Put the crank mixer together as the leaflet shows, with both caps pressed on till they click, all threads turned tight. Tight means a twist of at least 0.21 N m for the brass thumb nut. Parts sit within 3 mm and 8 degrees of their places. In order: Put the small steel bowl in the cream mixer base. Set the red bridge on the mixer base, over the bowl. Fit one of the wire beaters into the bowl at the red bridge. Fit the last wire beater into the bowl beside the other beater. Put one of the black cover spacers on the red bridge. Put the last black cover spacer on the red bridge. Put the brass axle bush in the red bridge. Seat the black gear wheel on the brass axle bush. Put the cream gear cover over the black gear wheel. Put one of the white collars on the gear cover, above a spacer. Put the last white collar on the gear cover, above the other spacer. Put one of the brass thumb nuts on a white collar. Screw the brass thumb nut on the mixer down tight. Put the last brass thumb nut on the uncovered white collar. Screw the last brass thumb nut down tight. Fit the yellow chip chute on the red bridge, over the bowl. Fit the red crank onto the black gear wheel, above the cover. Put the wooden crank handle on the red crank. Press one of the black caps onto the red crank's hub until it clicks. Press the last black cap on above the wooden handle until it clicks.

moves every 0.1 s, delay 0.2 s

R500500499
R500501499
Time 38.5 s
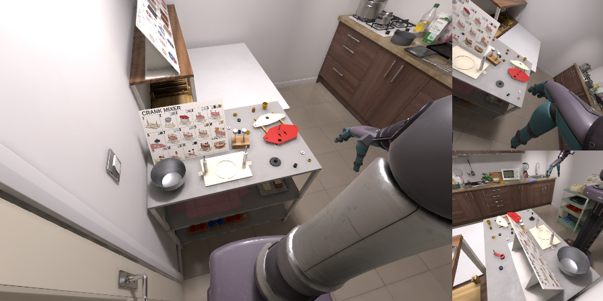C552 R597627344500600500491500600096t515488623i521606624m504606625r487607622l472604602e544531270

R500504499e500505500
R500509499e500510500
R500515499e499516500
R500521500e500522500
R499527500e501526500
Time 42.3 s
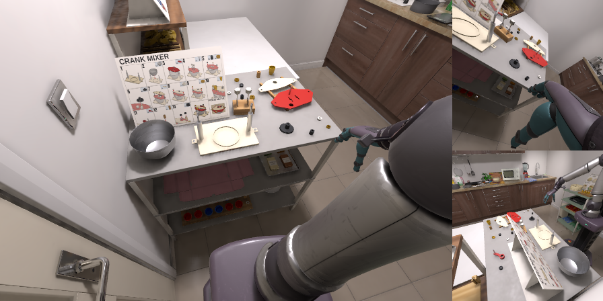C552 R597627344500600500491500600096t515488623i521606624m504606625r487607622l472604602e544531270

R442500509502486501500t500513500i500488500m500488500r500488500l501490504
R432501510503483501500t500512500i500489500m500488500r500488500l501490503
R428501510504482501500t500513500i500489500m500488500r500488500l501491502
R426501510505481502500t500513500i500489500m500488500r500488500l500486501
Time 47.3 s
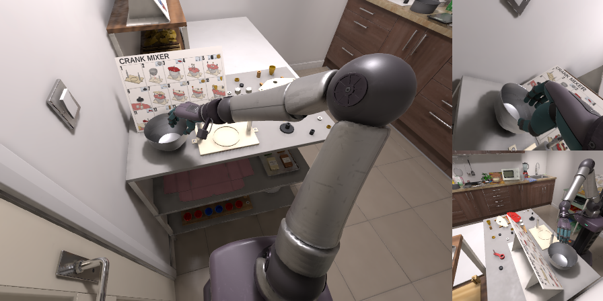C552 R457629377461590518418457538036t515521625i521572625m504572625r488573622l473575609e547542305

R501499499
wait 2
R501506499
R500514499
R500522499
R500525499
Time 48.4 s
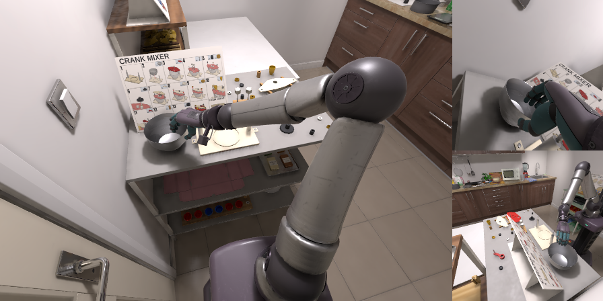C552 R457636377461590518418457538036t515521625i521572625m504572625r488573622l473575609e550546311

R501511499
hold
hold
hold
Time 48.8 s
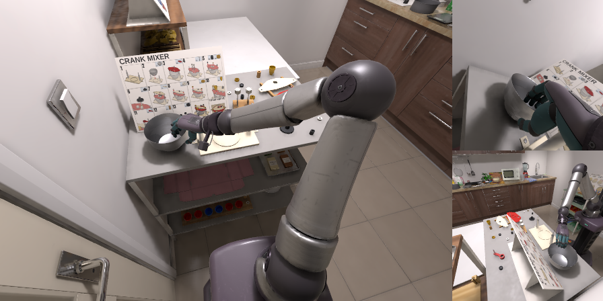C552 R457642376462591518418458538036t515521625i521572625m504572625r488573622l473575609e550549315

hold
Rt500506500i500495500m500495500r500495500l500496500
hold
Rt500506500i500495500m500495500r500495500l500495500
Rt500505500i500495500m500495500r500495500l500495500
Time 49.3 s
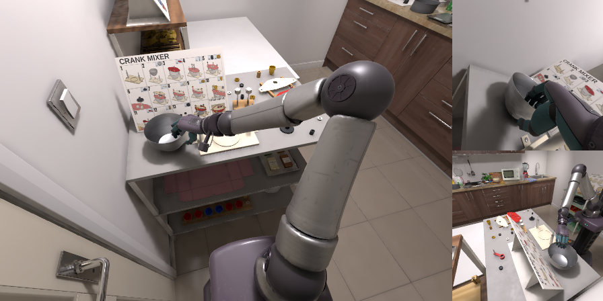C552 R457643376462591518418458538034t515522625i521571625m504572625r488572622l473574609e551550315

Rt500505500i500495500m500495500r500495500l500495500
Rt500504500i500495500m500495500r500495500l500495500
Rt500504500i500495500m500495500r500495500l500495500
Rt500505500i500495500m500495500r500495500l500495500
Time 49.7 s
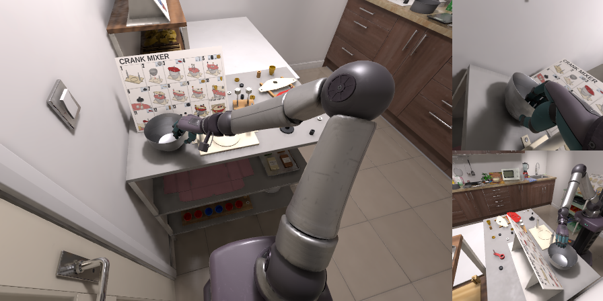C552 R457643376462591518418458538020t515530625i521564625m504565625r488565622l473567609e551550315

Rt500505500i500495500m500495500r500495500l500495500
Rt500505500i500494500m500495500r500494500l500494500
Rt500505500i500494500m500495500r500494500l500499500
Rt500500499i500494500m500495500r500494500
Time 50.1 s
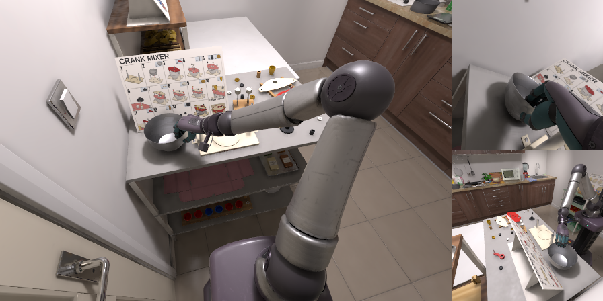C552 R457643376462591518418458538009t515535625i521558626m504559625r488559622l472562609e551550315

Rt500502500m500497500r500494500l500500499
Rt501514495i499493497m500498498r500498499l500498499
Rt502527489i499488494m500496497r501496498
Rt504535483i499484492m500494496r501495498
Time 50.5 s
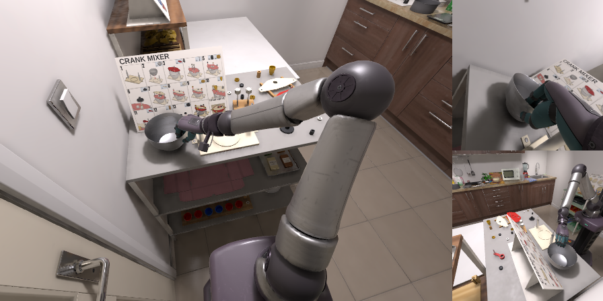C552 R457643376462591518418458538003t515535625i521554626m504553626r487553622l472561609e551550315

Rt503532484r501495498
Rt502530485i497481491
Rr501494497l500498500
hold
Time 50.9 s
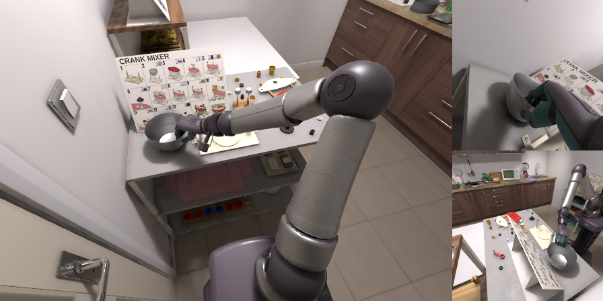C552 R457643376462591518418458538000t518539624i526553626m504550623r488553622l473560609e551550315

Rt500530485
hold
hold
hold
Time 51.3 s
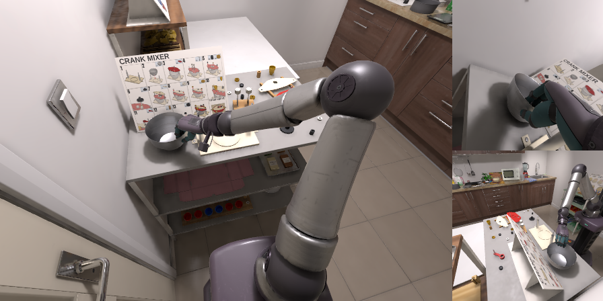C552 R457643376462591518418458538000t518540624i523554626m504550623r488552622l473559609e551550315

hold
R501498500t500529485i497480490m501496498l501498500
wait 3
R501486499t500528486
R501475499
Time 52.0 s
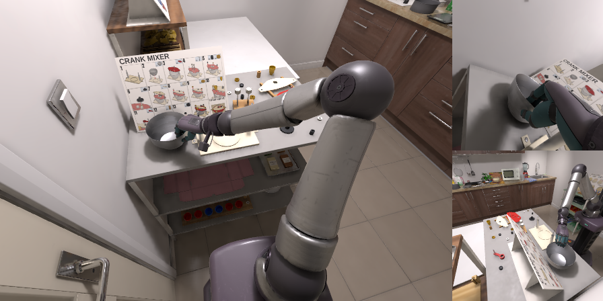C552 R457643376462591518418458538000t517541624i520554626m504550623r488552622l473557609e551550315

R502465497500499501500
R504463493
R512466480500496501500
R521471466501492501500
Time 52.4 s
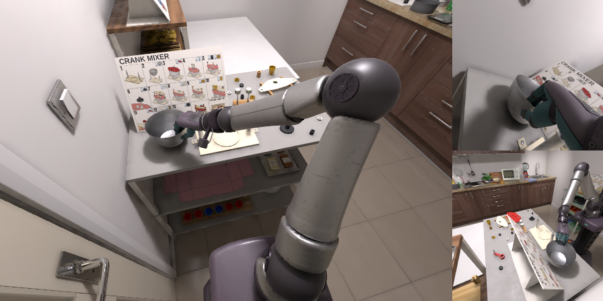C552 R457637376462591518418458538000t517541624i520555626m504550623r488551622l473557609e549546311

R532477454501489500500
R541481448500488500500
R551485450500489500500t499528487l499499500
R559488456500490501500
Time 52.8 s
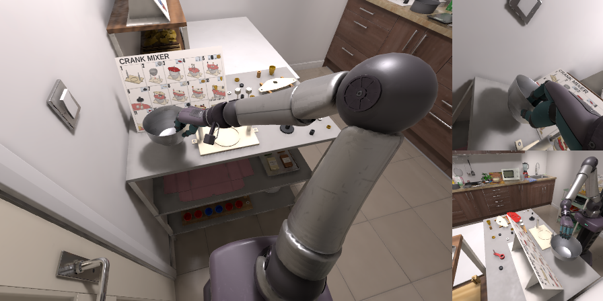C552 R462628368460590516416457532000t517541624i520555626m504550623r488551622l473557609e547539298

R567492466500492501500
R572495476500494501500l501498499
R574498488
R575499500
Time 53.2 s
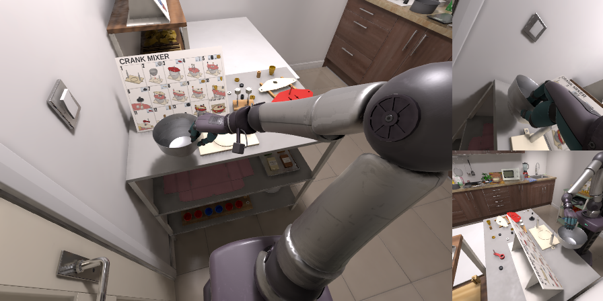C552 R478624354459590512412457523000t516540624i520555626m504550623r488551622l473557609e545533281

R573500515
R570502528500501500500
R562505539500502500500t498528486l501500500
R552509548500503500500
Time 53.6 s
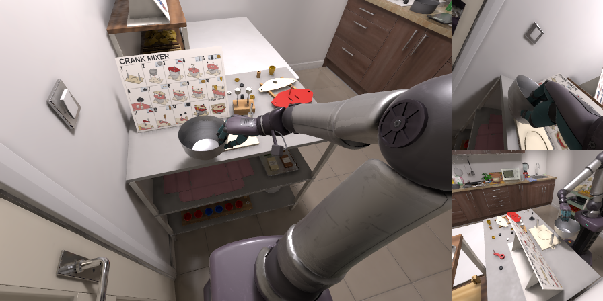C552 R501623352458590510412457520000t516540624i520555626m504550623r488551621l473556609e547533277

R534515554500504501500
R517521557500504500500
R504522551500504500500
R497519539l499500500
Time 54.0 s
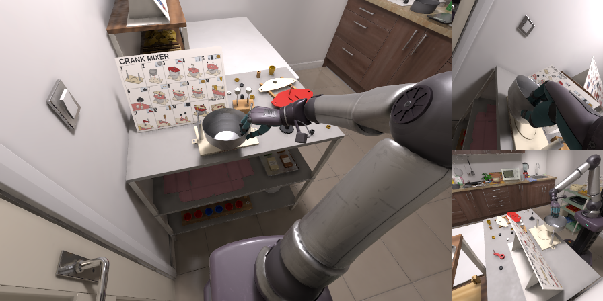C552 R518626365459590511412457523000t516541624i520555626m504550623r488551621l474557609e558538288

R495512524
hold
Rt497527487l500499500
hold
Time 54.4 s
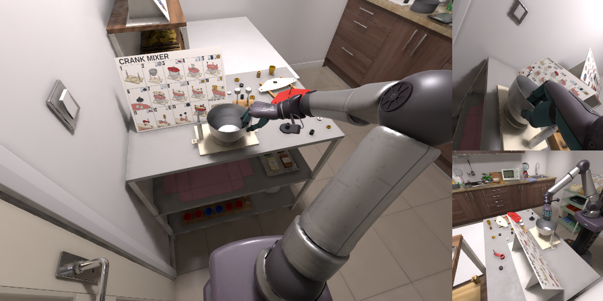C552 R519632379459591511413458526000t516541624i520555626m504550623r488551621l473557609e564545299

R500499500501501501500
hold
hold
R499503498502500502500
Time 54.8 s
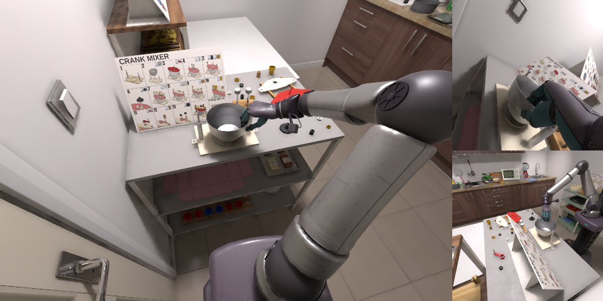C552 R518633380460591512413458526000t516540624i520555626m504550623r488551621l473557609e564545300

R497508498
R496513498503500503500
R495515498504500503500
R496514499
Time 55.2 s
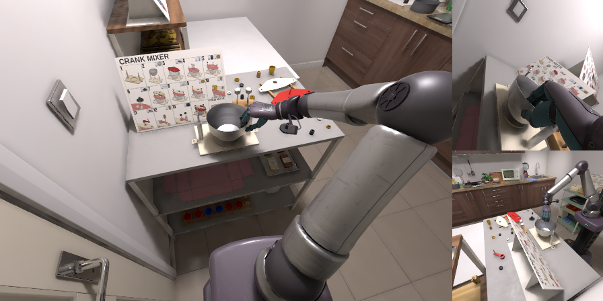C552 R518634380459590513414457526000t516540624i520555626m504550623r488551621l473557609e565546300

R497512499t497521491i500484493m500497498r500497499
Rt499507497i500494498m500499499r500499500
Rt500499500i500501500m500501500r500501500l500501500
Rt500497500i500503500m500503500r500503500l500503500
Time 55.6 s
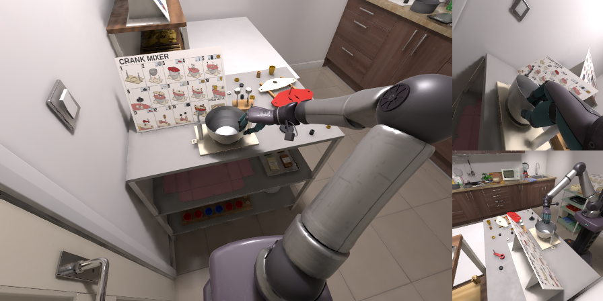C552 R516639380457589516414454525000t516540624i519555626m504550623r488551622l473557609e568548302

Rt500496500i500505500m500505500r500507501l500504500
Rt499488500i500511499m500513501r501510499l499510500
R500500499t499487500i501510500m500512502r500513500l499509500
Rt499492500i501506500m500509502r500508499
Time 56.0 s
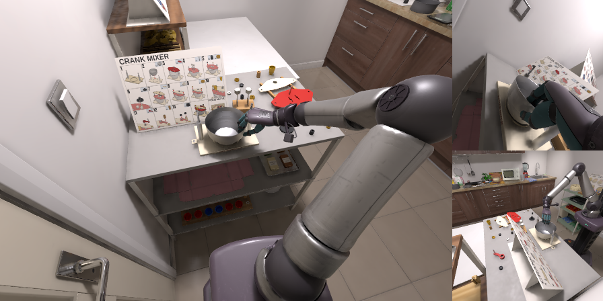C552 R516640380457589516415454524004t516537624i519558626m504553623r488554622l473559609e568549303

Rt499498500i501501500m500504501r499505500l500503500
Rt500501500
Rr500501500
hold
hold
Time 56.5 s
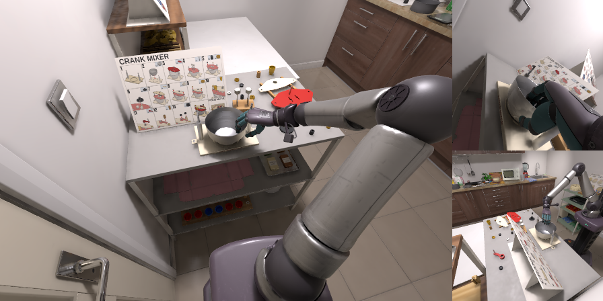C552 R516640380457589516415454524024t515527624i520566625m504566625r488567621l473569609e568549303

hold
hold
R500500499
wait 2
R500489498
R500477498
R500465499
R501461499500501499500
R508469499499504498500
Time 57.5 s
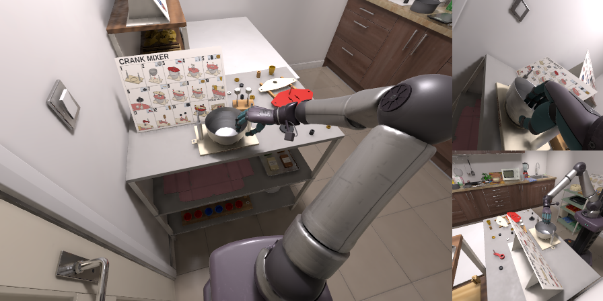C552 R516636380457589516415454524024t515527624i520566625m504566625r488567621l473569609e567548302

R517482499498508496500
R528495501497513494500
R537504504496518493500
R542509508496521492500
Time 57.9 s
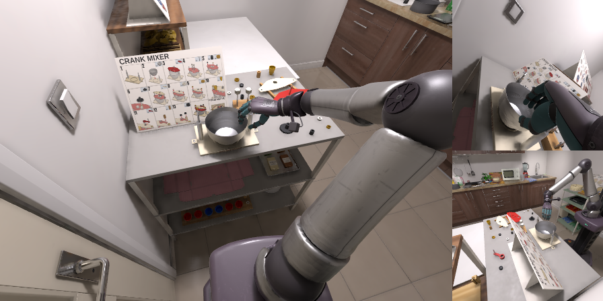C552 R519628380460590517415456529024t515527624i520566625m504566625r488567621l473569609e563543296

R543511511495522491500
R543512514494522491500
R542513515493523491500
R542513516492523491500
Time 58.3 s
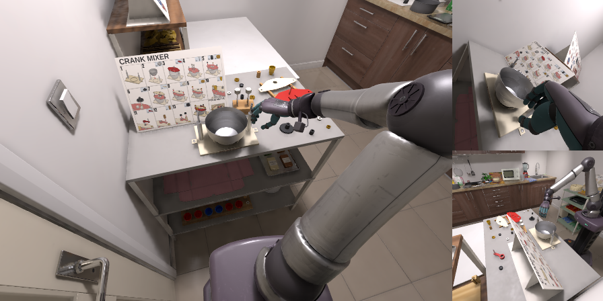C552 R532631383471594520420465549024t515527624i520566625m504566625r488567621l473569609e561540292

R542513516492523491500
R543513516492522492500
R541513516492521493500
R536512513494518495500
